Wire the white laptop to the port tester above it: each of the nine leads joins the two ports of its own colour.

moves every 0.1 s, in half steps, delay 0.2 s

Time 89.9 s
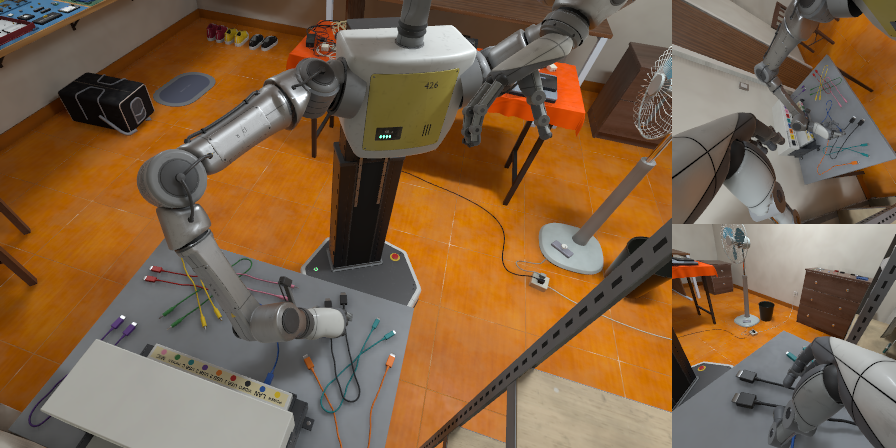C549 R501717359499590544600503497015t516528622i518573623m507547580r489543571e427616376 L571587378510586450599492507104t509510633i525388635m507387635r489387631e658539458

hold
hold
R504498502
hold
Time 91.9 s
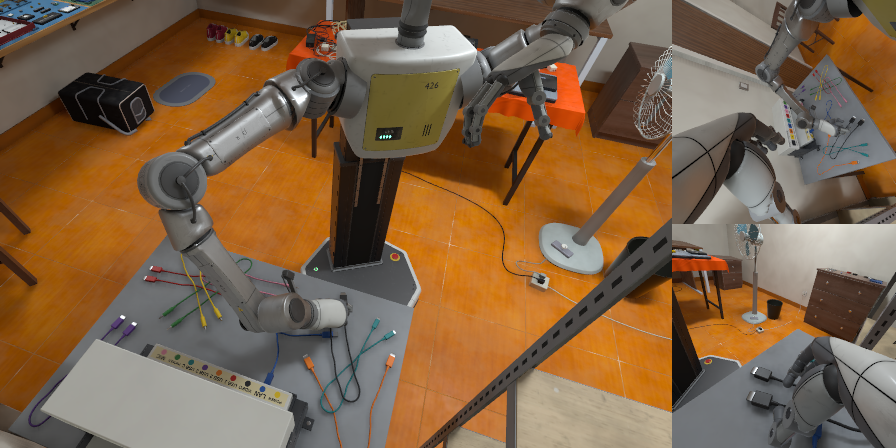C549 R502722368496592540600503504015t516528622i518573623m507547580r489543571e427618377 L571587378510586450599492507104t509510633i525388635m507387635r489387631e658539458

R502518505
hold
hold
hold
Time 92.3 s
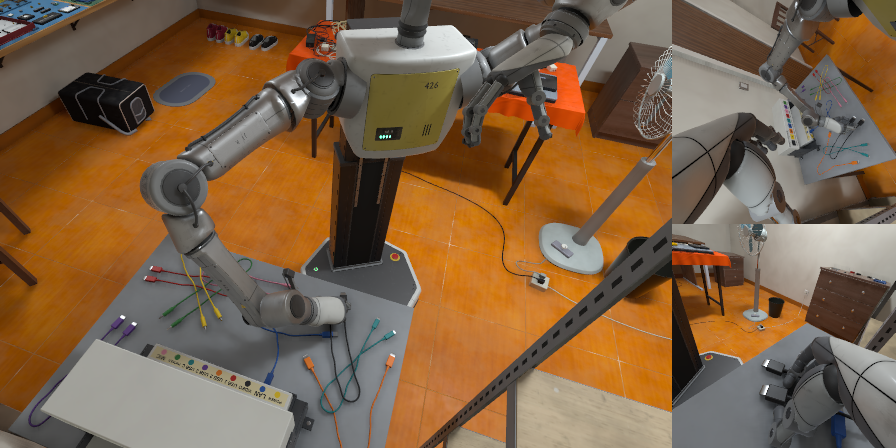C549 R501728371496592538600503505015t516528622i518572623m507547580r489543571e426622378 L571587378510586450599492507104t509510633i525388635m507387635r489387631e658539458

Rt500501501i500499501
R502500501t501504501i500496501
Rt501505500
R502500501t501506500i500495500
Rt501506500i501495500
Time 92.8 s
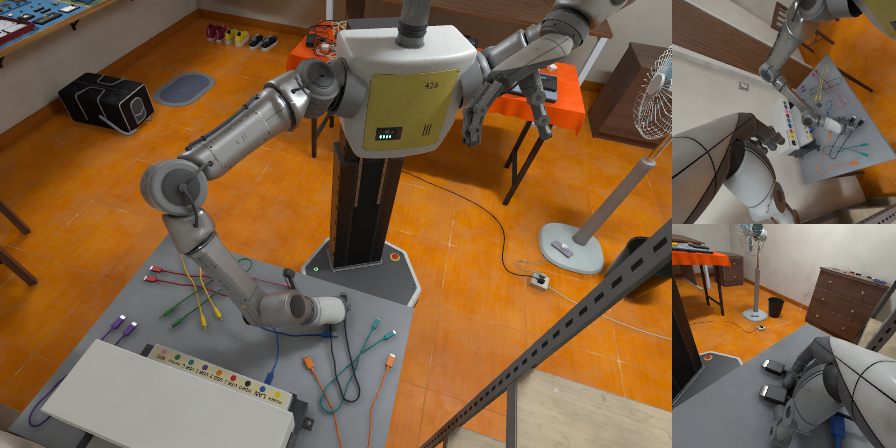C549 R502728371496592538600503505011t516531623i518570624m507547580r489543571e426622378 L571587378510586450599492507104t509510633i525388635m507387635r489387631e658539458

Rt501505500i501495500
R499494502t500507497i501493497m500500499r500500499
R498486504t501514494i502486493m500500497r500500497
R501474503t502518492i503483490m500500496
